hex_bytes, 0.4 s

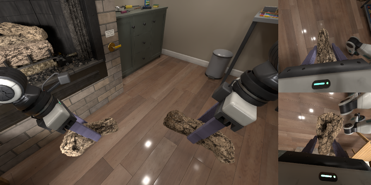R 172 327 217, -29 95 13, -61 -8 -79, 65. L -166 388 251, 41 90 16, 69 -19 -70, 63. Base. Head 6 40. Camera 1066, 0 64 76, 100 0 0

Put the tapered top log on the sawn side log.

7F38027FE80080080091580080080080080080091FE1589CA92800800
